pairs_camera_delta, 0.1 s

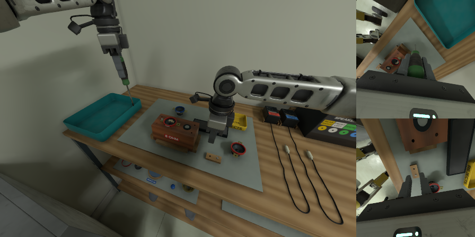R 123 66 429, 1 76 65, 36 -61 71, 22. L -205 -170 437, 1 76 65, -23 -63 74, 29. Base. Head 0 40. Camera 1294, 0 -77 -64

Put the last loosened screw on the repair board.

R: position x=-39 y=-33 z=+2 | L: position x=+0 y=+0 z=+0 grip=-29 | base forward=+0 left=+0 turn_left=+0.0
